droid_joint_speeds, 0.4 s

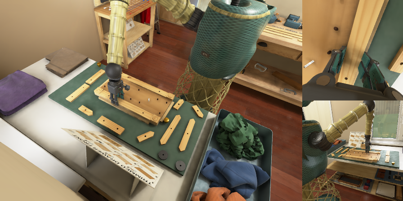R joints 126 22 20 101 -50 -40 -67, 760 -231 56, 0 0 -100, 97 25 1, 44. Torso joints 615. Base. Camera 1118 338 825, -50 -41 -76, -69 72 7

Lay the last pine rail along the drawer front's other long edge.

[-0.02, 0.00, 0.00, -0.02, 0.00, -0.01, -0.01, 0.69, 0.000, 0.000, 0.000, 0.000]
